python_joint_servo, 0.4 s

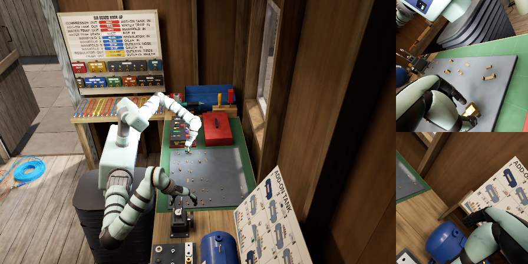R joints 3 95 58 117 139 -121 74, 387 -398 360, 0 0 -100, 100 0 0, 81, tips 13 -10 103, 18 89 104, 3 90 105. L joints 79 88 -88 101 -67 76 55, 420 317 30, 0 0 -100, 43 90 0, 14, tips 13 -20 104, 12 -58 105, 5 -36 62. Torso joints 161. Base. Camera 424 -1234 1359, 3 80 -60, 100 -6 -2
right.servo_j([0.051, 1.661, 1.015, 2.045, 2.421, -2.111, 1.289])
right.gripper.move(0.081)
right.move_thumb(0.013, -0.010, 0.103)
right.move_index(0.018, 0.089, 0.104)
right.move_middle(0.003, 0.090, 0.105)
left.servo_j([1.371, 1.528, -1.530, 1.770, -1.178, 1.335, 0.958])
left.gripper.move(0.014)
left.move_thumb(0.013, -0.020, 0.104)
left.move_index(0.012, -0.058, 0.105)
left.move_middle(0.005, -0.036, 0.062)
torso.move(0.161)
base.move(0.000, 0.000, 0.000)

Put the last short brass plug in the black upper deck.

left.servo_j([1.360, 1.519, -1.532, 1.765, -1.178, 1.320, 0.957])
left.gripper.move(0.004)
left.move_thumb(0.013, -0.026, 0.105)
left.move_index(0.014, -0.049, 0.105)
